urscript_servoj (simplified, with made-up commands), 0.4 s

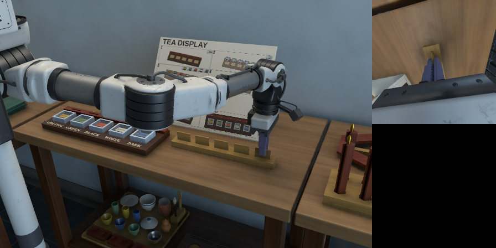R joints 83 86 -95 76 87 -85 74, 670 -428 846, -1 0 -100, -99 -16 1, 4. Torso joints 654. Base. Camera -128 -781 1377, 70 54 -46, 59 -80 -4
servoj([1.4454, 1.5002, -1.6525, 1.3217, 1.5244, -1.4802, 1.2868])
rq_move(246)
set_torso([0.654])
set_base([0.000, 0.000, 0.0000])

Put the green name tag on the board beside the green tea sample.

servoj([1.4465, 1.5047, -1.6475, 1.3242, 1.5274, -1.4863, 1.2876])
rq_move(255)
